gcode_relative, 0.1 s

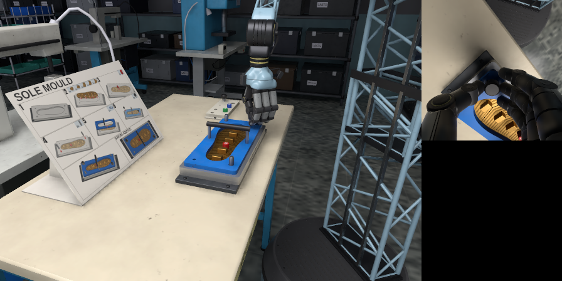R 361 -115 77, 0 0 -100, -19 98 0, 26, tips 0 -25 176, 30 20 177, 0 24 179, -30 22 178. Camera 773 834 454, -23 -88 -42, -97 26 0

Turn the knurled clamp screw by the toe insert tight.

G91 G1 X-0.2 Y0.2 Z-0.9 A0.1 B0.1 C0.1 S11.0
M100 (thumb) 0.0 -2.9 0.5
M100 (middle) 0.0 2.8 0.5
